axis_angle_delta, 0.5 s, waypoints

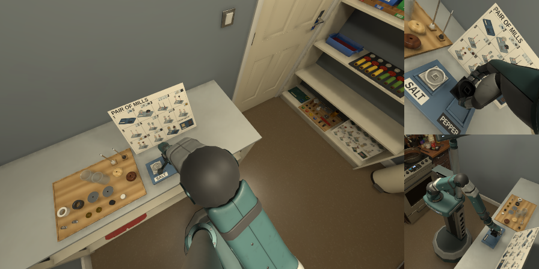R -59 569 117, 0 0 -100, -18 98 0, 49, tips 16 13 125, 24 77 126, 6 78 125. Base. Head 62 62. Camera -29 230 885, 22 42 -88, 88 -47 0

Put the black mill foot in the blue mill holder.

position: 0.0 0.0 0.0; rotation: 0.11 -0.91 -0.40 0.2; gripper: 3.4; thumb: 0.1 1.7 -0.2; index: -0.1 -0.9 -0.1; middle: 0.0 -0.7 -0.1
base: 3.1 0.0 0.1
